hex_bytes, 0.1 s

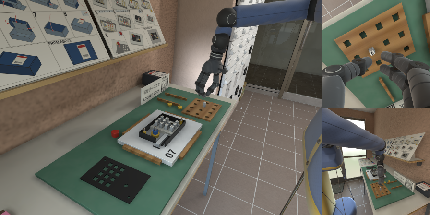R 251 423 1000, -13 99 -3, -86 -13 -50, 16, tips 0 -20 176, 15 18 178, -15 19 178. Base. Camera 522, 3 46 89, 100 -6 0

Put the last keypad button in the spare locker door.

7FD7E885180D801828E5E800800800800800800800800800800800800
